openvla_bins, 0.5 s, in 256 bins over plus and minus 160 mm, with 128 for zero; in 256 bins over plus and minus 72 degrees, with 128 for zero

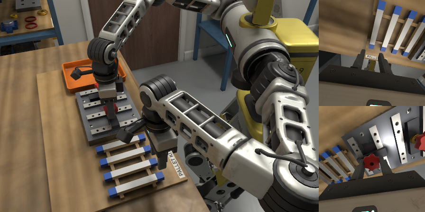R -151 11 867, 0 75 67, -18 -66 73, 40. L -3 129 691, 0 75 67, -37 -62 69, 38. Base. Camera 1520, 0 -75 -67

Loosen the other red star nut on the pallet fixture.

128 128 129 128 57 65 71 128 128 128 128 128 128 89 128 128 128
